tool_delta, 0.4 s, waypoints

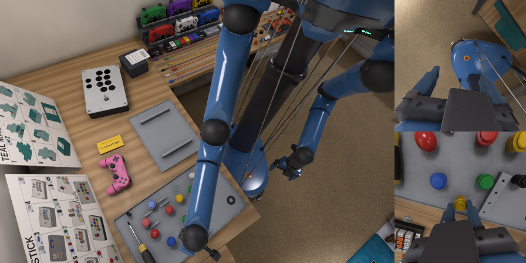R 49 909 29, 0 100 0, 39 0 92, 30. L 506 1024 336, 0 100 0, -89 0 45, 94. Base. Camera 1734, 7 88 47, 100 -8 0

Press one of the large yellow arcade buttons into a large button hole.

R500500501500499501485 L500500499 B500500500
